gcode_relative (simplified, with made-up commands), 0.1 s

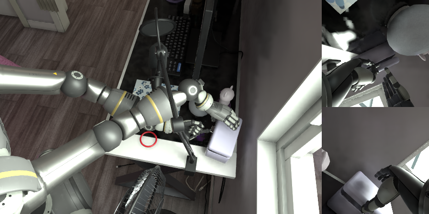R 827 -224 114, 16 -30 -94, 54 -77 34, 74, tips 13 -4 105, 18 83 106, 3 82 105, -10 83 103, -23 83 89. L 758 -189 108, 68 -47 56, -27 56 79, 0, tips 28 -66 79, 24 -92 102, 4 -34 54, -8 -32 49, -19 -31 46. Camera 382 -460 957, 29 42 -86, 83 -56 0

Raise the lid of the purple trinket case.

T2 G91 G1 X0.6 Y-0.8 Z2.8 A-0.3 B-0.4 C0.0 S0.0
